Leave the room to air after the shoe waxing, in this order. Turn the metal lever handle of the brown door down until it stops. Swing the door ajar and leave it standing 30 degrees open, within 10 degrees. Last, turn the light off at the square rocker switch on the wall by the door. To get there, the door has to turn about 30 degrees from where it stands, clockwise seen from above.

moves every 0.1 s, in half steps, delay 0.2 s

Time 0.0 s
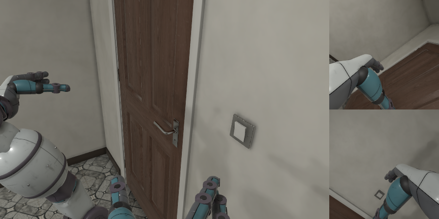C530 R501571316509510599599495491119t521486652i530630654m506630655e541589182 L418577422570512570571493430119t521513652i530370654m506370654e444674374

hold
Lt509495502i500496498m500499500
Lt546468501i502482492m500489498
Lt572431484i504471484m500472494
Lt564400459i506464476m500457485
L500500500t517391442i506470474m501455475
Lt481419452m501469478
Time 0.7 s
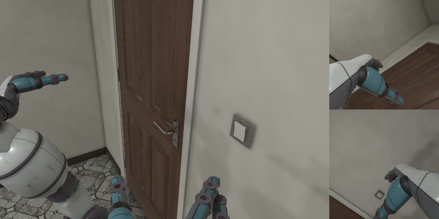C530 R501571316509510599599495491119t521486652i530630654m506630655e541589182 L418577422570513570571493430100t580471648i532350644m506351652e444674374

Lt476460476i502493493m501488490
Lt485489496i501498497m500500499
Lt498499500i498522512m500517512
Lt503503502i497549512m500544518
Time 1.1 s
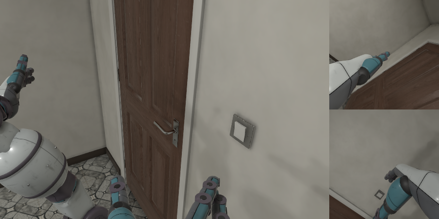C530 R501571316509510599600495491119t521486652i530630654m506630655e541589182 L418577422570512570571493430034t579376593i537329627m507314629e444674374

Lt504505503i496563502m500561509
Lt502504504i498548491m500558499
Lt504504501m500538490
Li500508496m500518494
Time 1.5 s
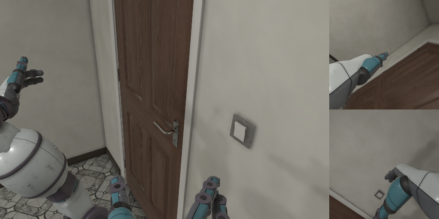C530 R501571316509510599600495491119t521486652i530630654m506630655e541589182 L418577422570513570571493430000t580379596i533385637m507368646e444674374

Lt502502501
hold
L511512512505502504500e511522478
L531532533512506510500e509560457
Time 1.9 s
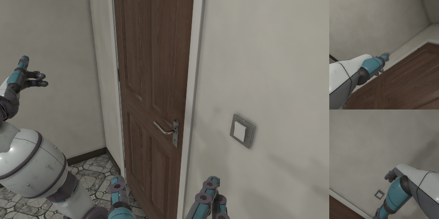C530 R501571316509510599600495491119t521486652i530630654m506630655e541589182 L418577422570513570571493430000t583382598i533400630m507394638e444674374

L551550550518508513500e489600445
L562562562523510517500
L562564567525510518500
L562566567525510518500
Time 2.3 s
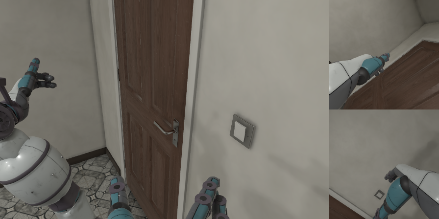C530 R501571315509510599600496491119t521486652i530630654m506630655e541589182 L426584429572512568568505427000t583382599i533400630m507395638e442691365

L566566565525510518500
L566566565525512518500
L566566565525512516500
L562568567525512516500
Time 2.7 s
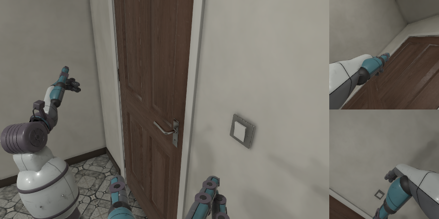C530 R501571315509510599600495491119t521486652i530630654m506630655e541589182 L439598442576512564560527425000t583382599i533400630m507395638e429711355

L564568566525512516500e416556483
L564568566525512518500e413544494
L566568565525512516500e415532502
L566568565525512516500
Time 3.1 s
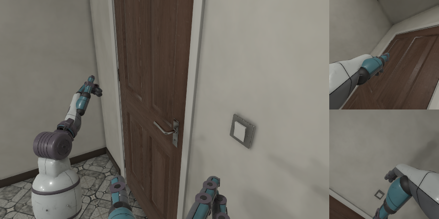C530 R501571316509510599600495491119t521486652i530630654m506630655e541589182 L453611456579512560548547426000t583382599i533400630m507395638e413722352

L566568565525512516500
L565568563525512516500
L565568563525512516500
L565568563525512518500
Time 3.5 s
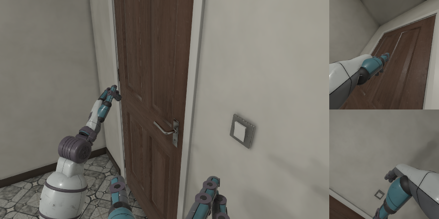C530 R501571316509510599600495491119t521486652i530630654m506630655e541589182 L467625469582513555535565432000t583382599i533400630m507395638e396724356

L565570563524512519500
L564572561523512517500
L566574560523512517500
L565574558523512517500
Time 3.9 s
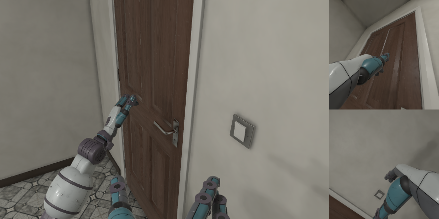C530 R501571316509510599599495491119t521486652i530630654m506630655e541589182 L480640482585515551520579443000t583382599i533400630m507395638e381718368

L562574558520512517500
L561576556520510517500
L552570547517508516500
L542560537514508513500
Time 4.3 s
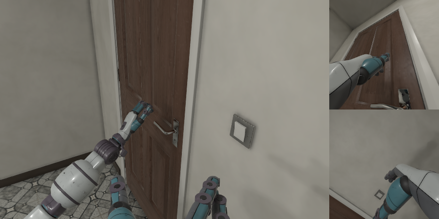C530 R501571316509510599599495491119t521486652i530630654m506630655e541589182 L494655493587517547506589455000t583382599i533400630m507395638e375704381

L527540522509506509500
L512518510
hold
hold
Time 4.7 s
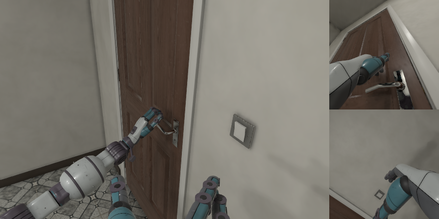C530 R501571316509510599599495491119t521486652i530630654m506630655e541589182 L502666500587519545498593464000t583382599i533400630m507395638e377696387

hold
hold
L513510507
L522522511
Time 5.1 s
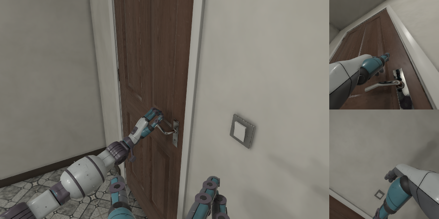C530 R501571316509510599599495491119t521486652i530630654m506630655e541589182 L502666500587520545498593463000t583382599i533400630m507395638e377696387

L523534510
L514542509
L507546505
L503544501
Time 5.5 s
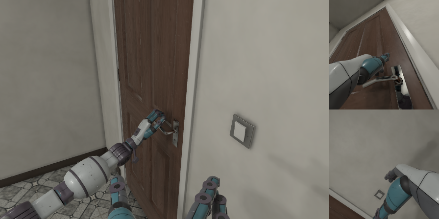C530 R501571316509510599600496491119t521486652i530630654m506630655e541589182 L505671502587520545498593463000t583382599i533400630m507395638e382696387

L503542496494500497500
L502540492485500492500
L504532486476500485500
L508522485470500482500
